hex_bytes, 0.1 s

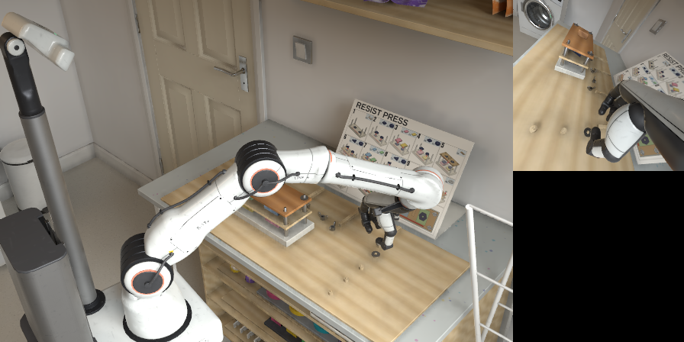R 268 1115 1291, -6 100 0, -36 -2 93, 18, tips 25 38 155, 24 94 157, 9 62 105, -14 57 94, -30 55 84. Base. Camera 1185, -3 56 83, 100 5 0

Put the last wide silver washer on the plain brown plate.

7EB7E485C7FF7FF7EEDE2800800800800800800800800800800800800800800800800800800
